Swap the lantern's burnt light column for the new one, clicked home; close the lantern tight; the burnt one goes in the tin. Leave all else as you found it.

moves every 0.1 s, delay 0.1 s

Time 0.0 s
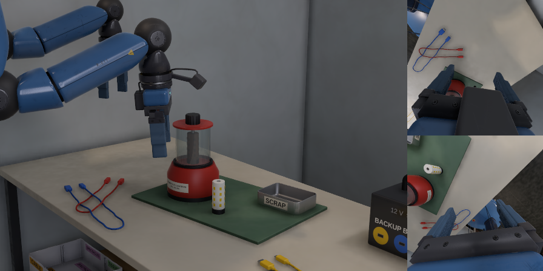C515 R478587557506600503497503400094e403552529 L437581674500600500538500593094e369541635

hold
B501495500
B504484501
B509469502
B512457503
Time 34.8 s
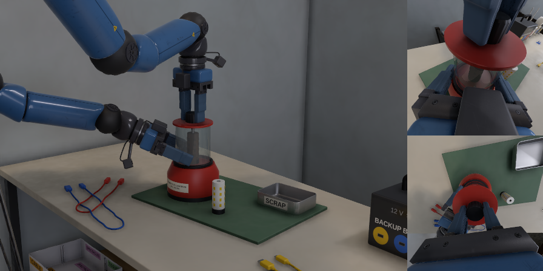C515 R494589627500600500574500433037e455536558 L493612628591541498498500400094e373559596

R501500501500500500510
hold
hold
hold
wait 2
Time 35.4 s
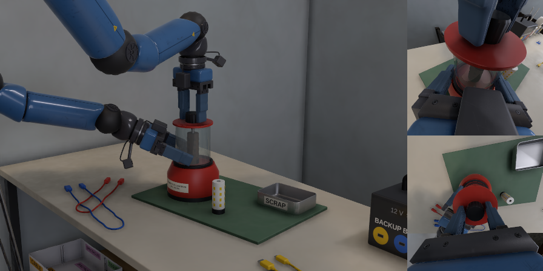C515 R494588627500600500574500433047e455536558 L493612628591541498498500400094e373559596

R501501500500504500500
R501501500500523500500
R501501501500543500500
R501501501500551500500
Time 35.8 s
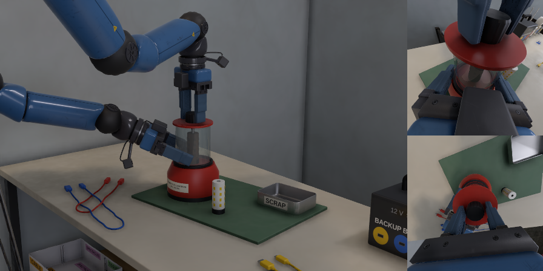C515 R494588627500600500556500417047e455536558 L493612628591541498498500400094e373559596

R501501501500553500500
R500501500500554500500
R500500500500554500500
R501500501500553500500
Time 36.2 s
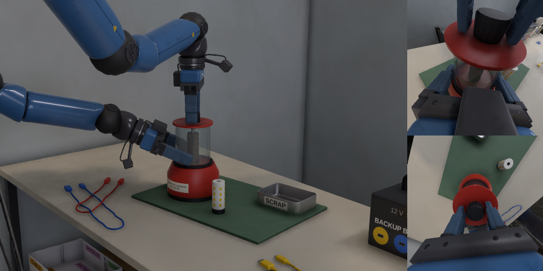C515 R494589627500600500488500401047e455536558 L493612628591541498498500400094e373559596

R501501501501553500500
R501501501501553500500
R501501500500553501500
R501500500500554501500
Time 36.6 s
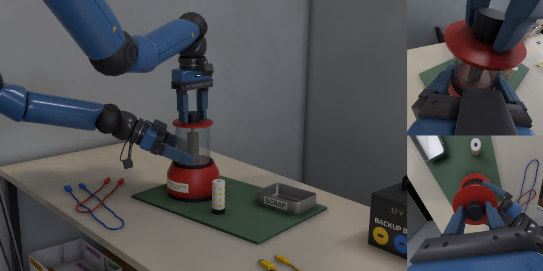C515 R494589627501600500419501441047e454536558 L493612628591541498498500400094e373559596

R501500501500554500500
R501501501500554500500
R501501501500549500500
R501501501500530501500
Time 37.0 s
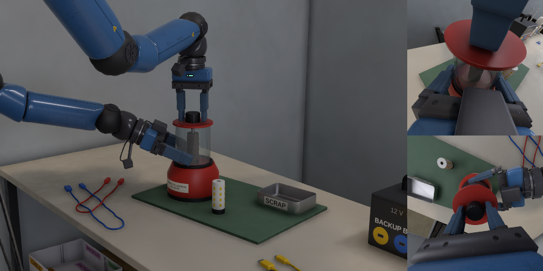C515 R494589627501600500404501529047e454536558 L493612628591541498498500400094e373559596

R501500501500510501500
R501500500500502500500
R501500500500500500460
R500501501500500500460
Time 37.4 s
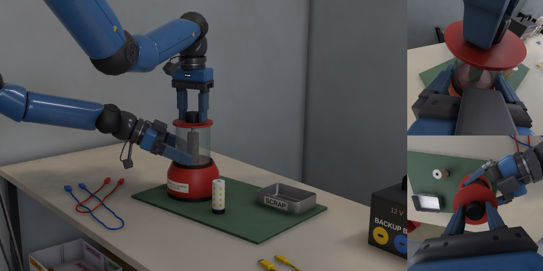C515 R494588627500600500411500546047e455536558 L493612628591541498498500400094e373559596

R501501501500500500460
hold
hold
R501500501500500500463
R501500501500496500500
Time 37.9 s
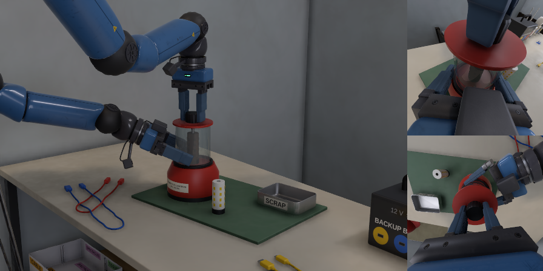C515 R494589627500600500411500546036e455536558 L493612628591541498498500400094e373559596

R501500501500477500500
R501500501500457500500
R501500501500448500500
R501500501500447500500
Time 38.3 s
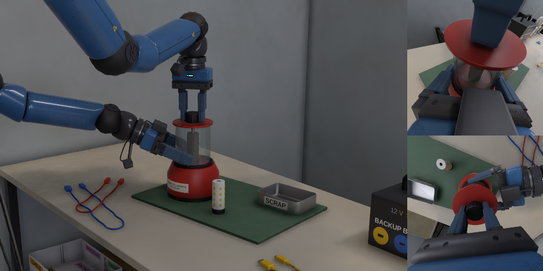C515 R494589627500600500401500513036e455536558 L493612628591541498498500400094e373559596

R501500501500447500500
R501500501499446500500
R501500501500446499500
R501500501500447499500
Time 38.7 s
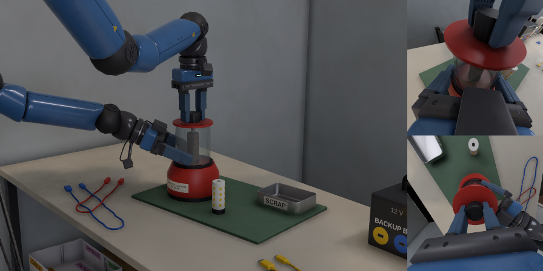C515 R494588627500600500423500436036e455536558 L493612628591541498498500400094e373559596

R501500501500447499500
R501499501500447499500
R501499501500447499500
R501498501500446499500
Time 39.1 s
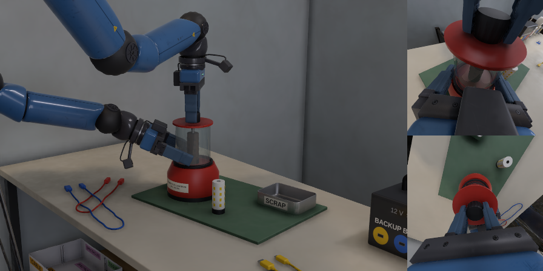C515 R494588627500600500495500400036e455536558 L493612628591541498498500400094e373559596

R501498501500446499500
R501498501500451499500
R501498501500470499500
R501500501500489500500
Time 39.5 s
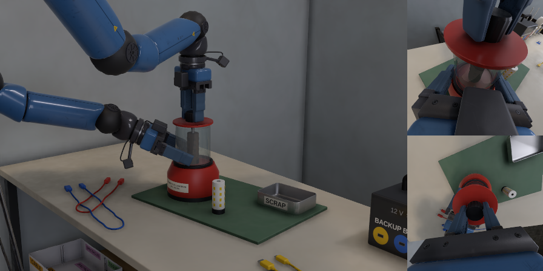C515 R494588627500600500561500421036e455536558 L493612628591541498498500400094e373559596

hold
hold
hold
hold
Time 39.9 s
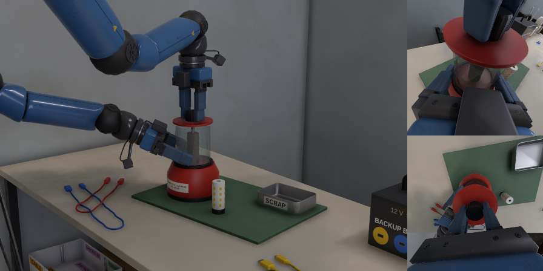C515 R494588627500600500575500434036e455536558 L493612628591541498498500400094e373559596

R503493499502501499500
R506486496505501497500
R511488491509502494500
R514494485512503492500
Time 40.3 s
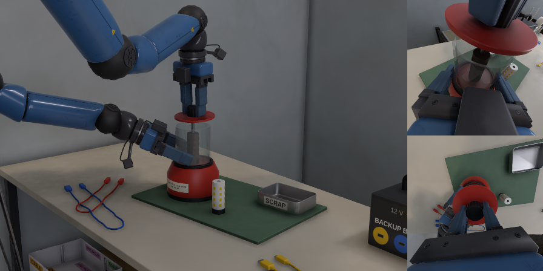C515 R495584626504600505574501433036e454538556 L493612628591541498498500400094e373559596

R517496482514504491500
R519498480515505491500
R523505473513506494500
R525514467509508497500
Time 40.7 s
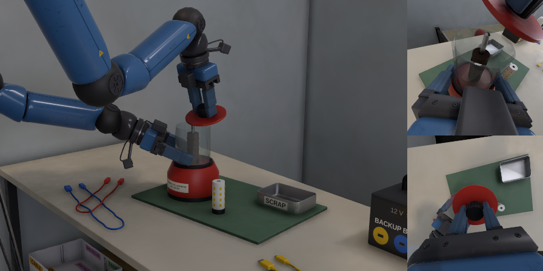C515 R503582617518595526570506428036e449548541 L493612628591541498498500400094e373559596

R525524465502510502500
R523532465495510507500
R521535465492510509500
R521535465492511509500
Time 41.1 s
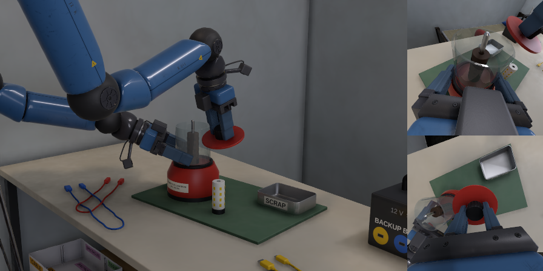C515 R513594601517596524558510419036e449553531 L493612628591541498498500400094e373559596

R521535464491511509500
R521535463491511509500
R521534465491511508500
R519536468491510506500
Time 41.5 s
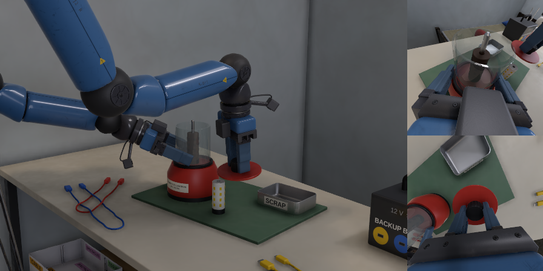C515 R522609584505599509542506409036e455551529 L493612628591541498498500400094e373559596

R514539477494507504500
R508541487496504502500
R504539495
R501534499500500500500
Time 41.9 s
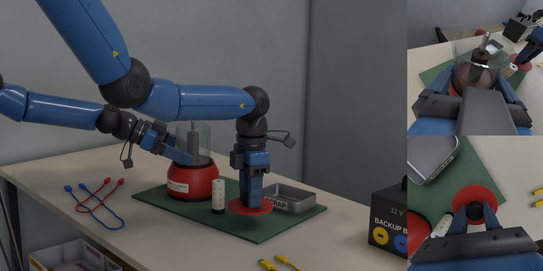C515 R527627575500600500533500406036e463547531 L493612628591541498498500400094e373559596

R500524501
R501514501500500500519
R501506501
hold
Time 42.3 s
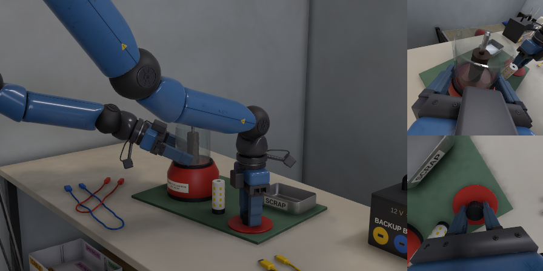C515 R527636575500600500533500406036e468543534 L493612628591541498498500400094e373559596

hold
hold
hold
hold
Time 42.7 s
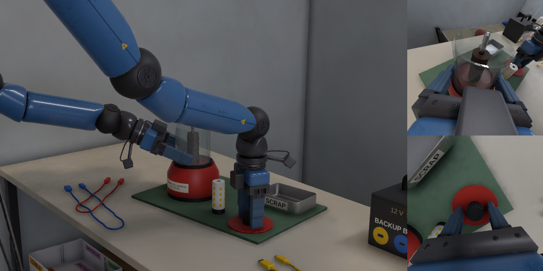C515 R527636575500600500533500406055e468543534 L493612628591541498498500400094e373559596

hold
R500488500
R500474501
R499463503
R497456506500498500500
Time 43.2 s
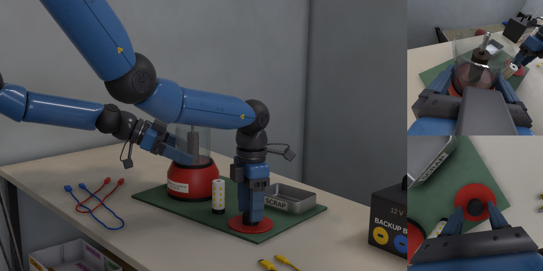C515 R527632575500600500533501406055e465545532 L493612628591541498498500400094e373559596

R491457516501496499500
R484462528502493498497
R480467534503492498500
R479470536503491498500
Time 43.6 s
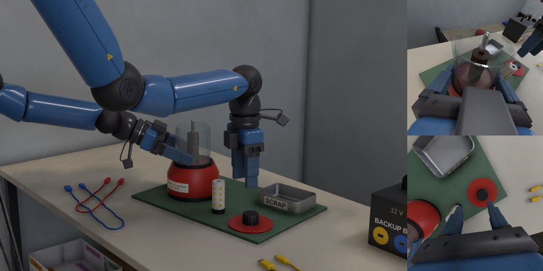C515 R523612582502600503539501408055e459549531 L493612628591541498498500400094e373559596

R479471537503491498500
R479470537503491498500
R479470536503491497497
R479472536503491497494
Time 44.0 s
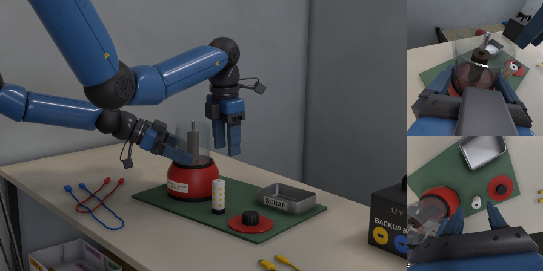C515 R513598598505600508551504414052e455548536 L493612628591541498498500400094e373559596

R478476536501492499500
R478481536499493500496
R477489536496493503500
R477496535494494505500
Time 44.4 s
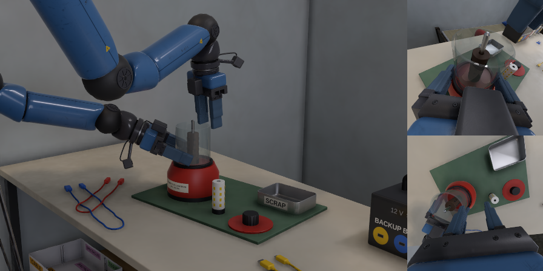C515 R504588612507599510561504421042e453545545 L493612628591541498498500400094e373559596

R481500529493496505500
R486502521494497504500
R492501511
R498500503500499501497
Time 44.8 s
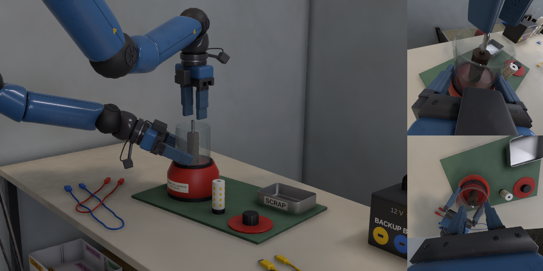C515 R494586627500600500567500426042e455536558 L493612628591541498498500400094e373559596

hold
hold
hold
hold
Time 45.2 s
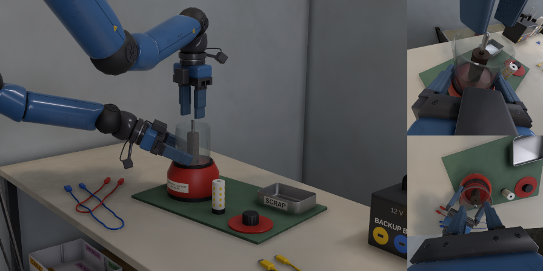C515 R493586627500600500568501426042e455536558 L493612628591541498498500400094e373559596

R501501501
hold
hold
hold
hold
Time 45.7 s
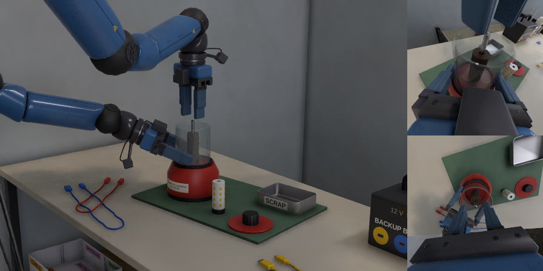C515 R494586627500600501568501426039e455536558 L493612628591541498498500400094e373559596

R501502501
hold
hold
hold
R501508500
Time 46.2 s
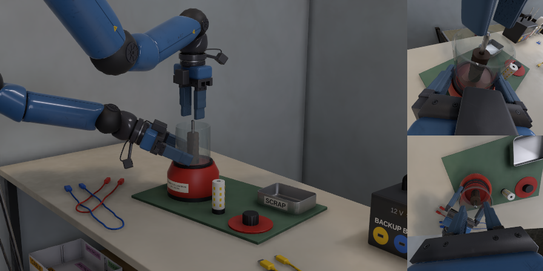C515 R494586627500600500568501426039e455536558 L493612628591541498498500400094e373559596

R501517500
R501521501
R501520501
R501520501
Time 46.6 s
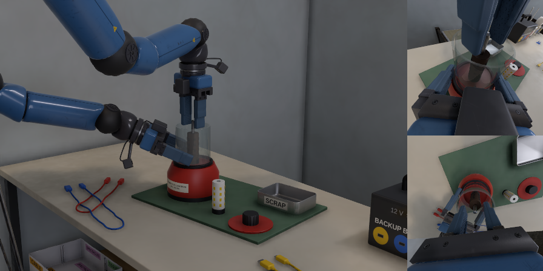C515 R494593627499600500568501426039e455536558 L493612628591541498498500400094e373559596

R501521500
R501520500
R501517501
R501510501
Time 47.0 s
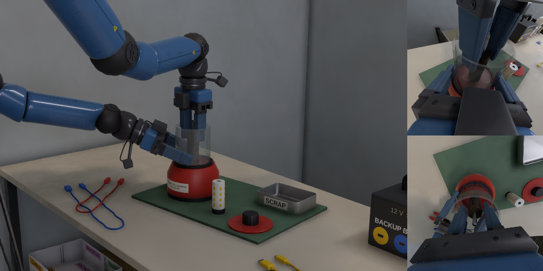C515 R494602627499600500568501426039e455536558 L493612628591541498498500400094e373559596

hold
hold
R501500501500500500461
hold
hold
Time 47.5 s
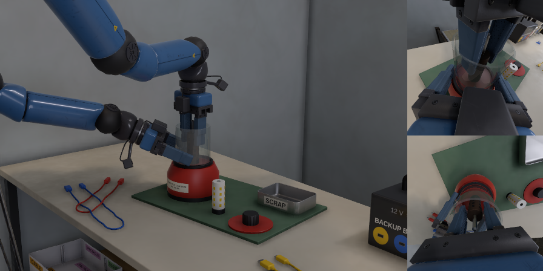C515 R494603627500600500568501426039e455536558 L493612628591541498498500400094e373559596

hold
hold
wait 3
R501496500
R501491500
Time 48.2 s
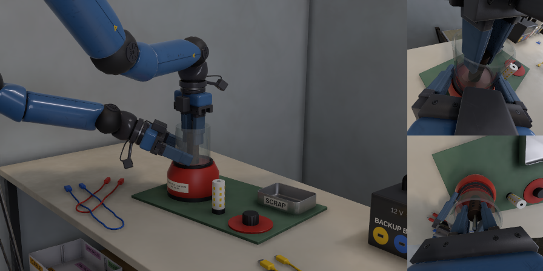C515 R494603627500600500568501426029e455535558 L493612628591541498498500400094e373559596

R501485500
R501477501
R500473500
R500468500
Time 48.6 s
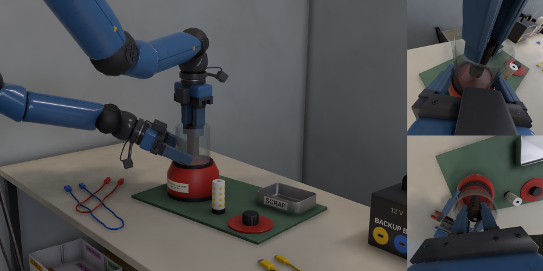C515 R494598627500600501568501426029e455536558 L493612628591541498498500400094e373559596

R501465501
R502464501
R502463500
R506466498501501499500
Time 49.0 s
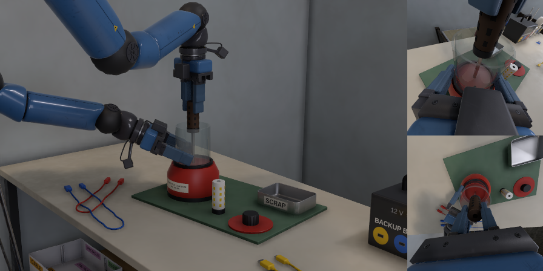C515 R494583627500600501568501426029e455535558 L493612628591541498498500400094e373559596

R523479492504503497500
R541493484508505494500
R549505480508506494500
R550512479506507495500
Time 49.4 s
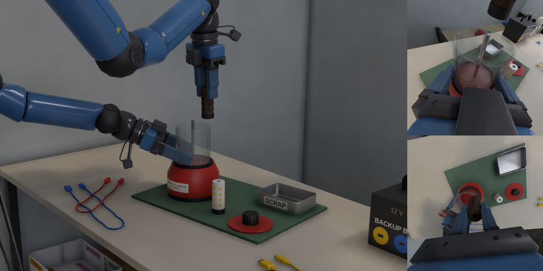C515 R506573622506599509564503423029e458536555 L493612628591541498498500400094e373559596

R547518479504508497500
R544523480502509498500
R543525481501509499500
R543524481501509499500
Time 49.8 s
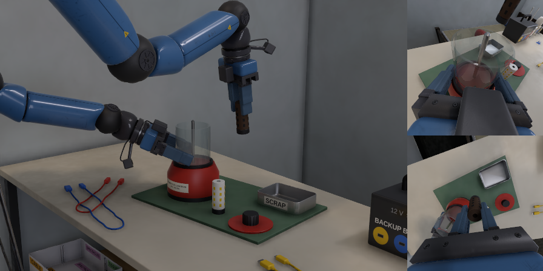C515 R526581612511599513553505416029e465538548 L493612628591541498498500400094e373559596

R544525481501509498500
R541525481501509498500
R530523486501506499500
R518520493501503500500
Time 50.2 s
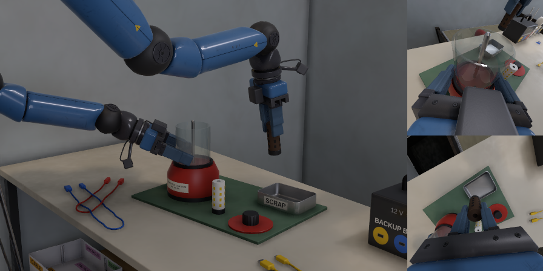C515 R542591604514598512543505410029e473534545 L493612628591541498498500400094e373559596

R508511498500502500500
hold
R500500501
hold
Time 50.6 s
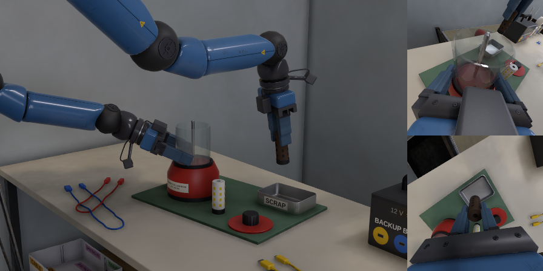C515 R547596602515598513540506408029e476532545 L493612628591541498498500400094e373559596

hold
R501503501 L499507499
R501507501e499508500 Le497507498
R500511501e499514499 Le495514497
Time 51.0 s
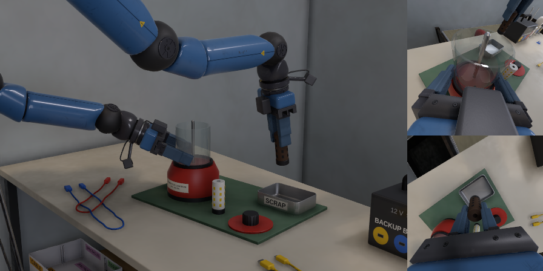C515 R547597602515598513540506408029e476532545 L493612628591541498498500400094e373559596

R500515501e499517499 Le494516497
R501516501e500516500 Le494517497
R501518501e500518500 L498507499e495518497
R501518501e499518500 Le495518498
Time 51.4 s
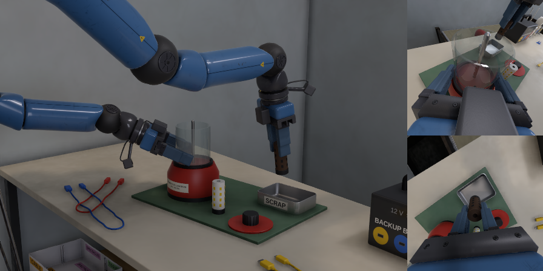C515 R547604602515598513540506408029e476538545 L493612628591541498498500400094e371566595

R501516501e499517500 Le496517498
R501513500e499514499 Le497514498
R501510500e499510499 L498508499e498510499
R500506500e499506500 Le499505499
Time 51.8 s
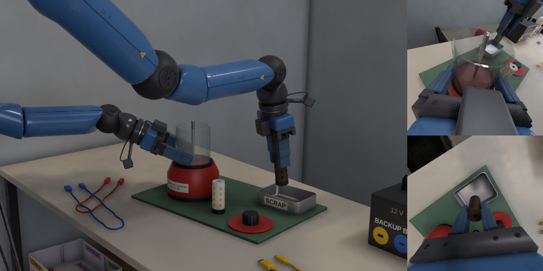C515 R547610602515598513540506408029e476546545 L493612628591541498498500400094e369573595

hold
R501501501 L498508500
R501501501
hold
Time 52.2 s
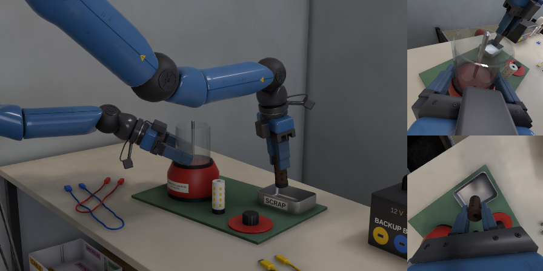C515 R547611602515598513540506408029e476547545 L493612628591541498498500400094e369574594

hold
R501511500
R501520500
R501524501500500499500
R501524501
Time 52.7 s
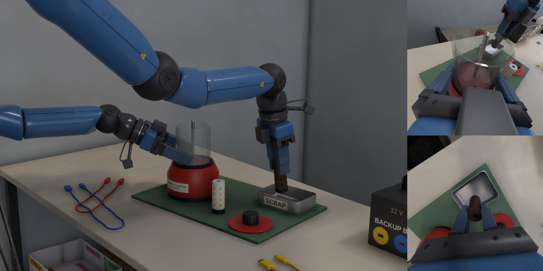C515 R547615602515598512540506408029e476546546 L493612628591541498498500400094e369574594

R500518501
R500511501500500500533
R501506501
hold
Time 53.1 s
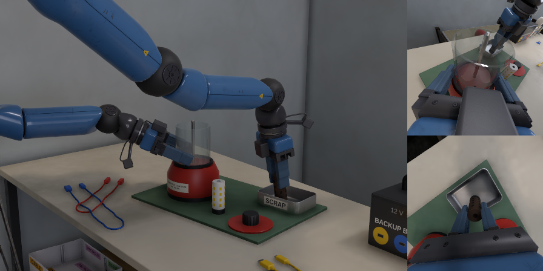C515 R547623602516598512540505408029e478544547 L493612628591541498498500400094e369574594

hold
R501501500
hold
hold
